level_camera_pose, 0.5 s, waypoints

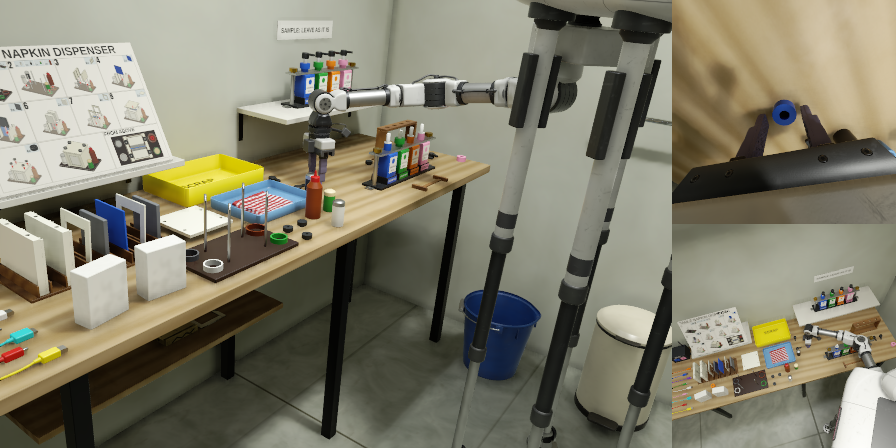R -16 550 1742, 0 100 -1, 54 -1 -84, 46. Base. Camera 581, 3 38 93, 100 -8 0
R496637685500600499554499416046 B500500500

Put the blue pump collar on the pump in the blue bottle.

R496641685500600499554499416046
